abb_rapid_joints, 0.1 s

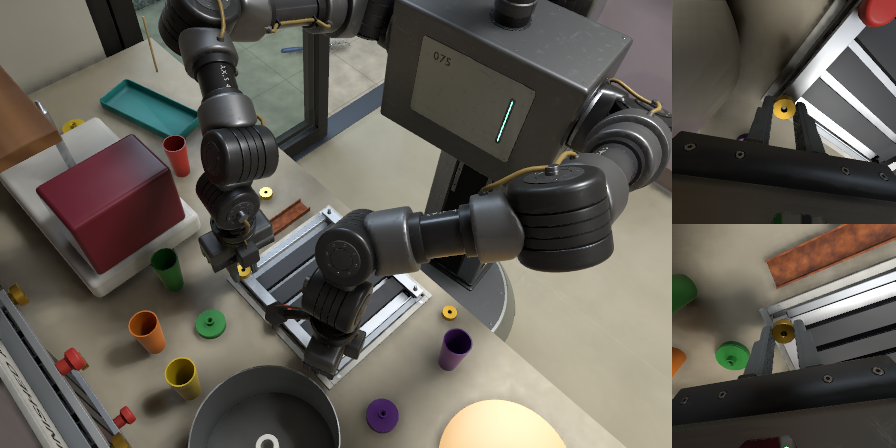R joints 112 14 -117 89 -69 21 89, 565 -140 43, 0 0 -100, -97 26 0, 24. L joints 115 2 -127 81 -58 29 -84, 592 83 44, 3 0 -100, -95 -30 -3, 24. Torso joints 628. Base. Camera 855 281 886, -46 -35 -82, -64 77 3
T_ROB_R: MoveAbsJ [111.8,14.1,-116.6,89.4,-69.1,21.4,89.4], vmax, fine, tool0;
T_ROB_R: g_MoveTo 24.4;
T_ROB_L: MoveAbsJ [115.3,2.4,-127.1,80.6,-57.6,28.8,-83.7], vmax, fine, tool0;
T_ROB_L: g_MoveTo 24.4;
Set_torso [628.3];
Set_base [0.0,0.0,0.0];

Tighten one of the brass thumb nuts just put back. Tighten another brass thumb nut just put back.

T_ROB_R: MoveAbsJ [111.8,14.1,-116.6,89.3,-69.1,21.3,88.8], vmax, fine, tool0;
T_ROB_R: g_MoveTo 12.0;
T_ROB_L: MoveAbsJ [115.3,2.5,-127.1,80.7,-57.6,28.5,-83.3], vmax, fine, tool0;
T_ROB_L: g_MoveTo 12.0;
